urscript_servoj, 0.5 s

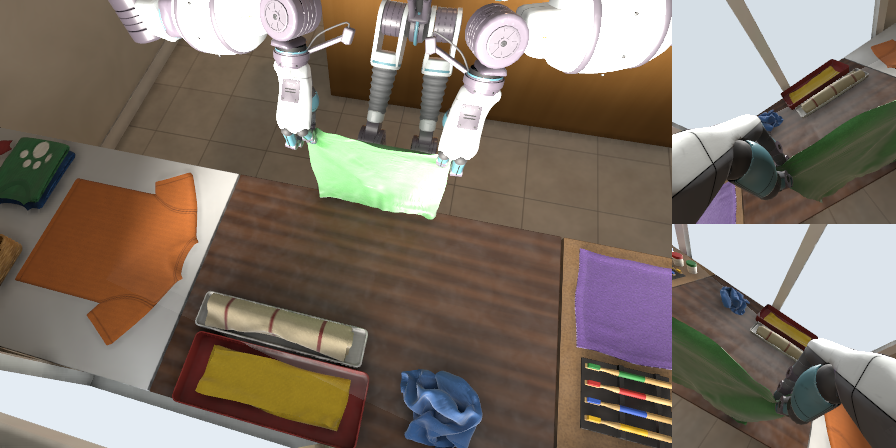R joints 109 51 -66 131 72 -100 74, 575 -134 1093, -20 0 -98, 98 0 -20, 0, tips 21 49 154, 31 62 155, 5 61 154. L joints 141 57 -102 132 79 -81 76, 573 162 1094, -19 -1 -98, -98 -1 19, 0, tips 22 -51 153, 32 -64 156, 6 -57 153. Torso joints 435. Base. Camera 1101 118 1812, -42 -17 -89, -26 96 -7
servoj([1.9085, 0.8970, -1.1583, 2.2877, 1.2590, -1.7505, 1.2875]) # right
rq_move(255) # right
set_thumb([0.021, 0.049, 0.154]) # right
set_index([0.031, 0.062, 0.155]) # right
set_middle([0.005, 0.061, 0.154]) # right
servoj([2.4576, 1.0017, -1.7794, 2.3050, 1.3838, -1.4078, 1.3348]) # left
rq_move(255) # left
set_thumb([0.022, -0.051, 0.153]) # left
set_index([0.032, -0.064, 0.156]) # left
set_middle([0.006, -0.057, 0.153]) # left
set_torso([0.435])
set_base([0.000, 0.000, 0.0000])

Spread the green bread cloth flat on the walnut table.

servoj([1.8547, 0.9010, -1.2223, 2.2533, 1.0555, -1.6380, 1.2534]) # right
set_thumb([0.025, 0.080, 0.140]) # right
set_index([0.028, 0.041, 0.145]) # right
set_middle([0.007, 0.051, 0.149]) # right
servoj([2.3970, 0.9829, -1.8418, 2.2723, 1.1718, -1.3200, 1.3683]) # left
set_thumb([0.025, -0.080, 0.140]) # left
set_index([0.028, -0.042, 0.145]) # left
set_middle([0.007, -0.051, 0.149]) # left
set_base([0.000, 0.000, -0.0001])
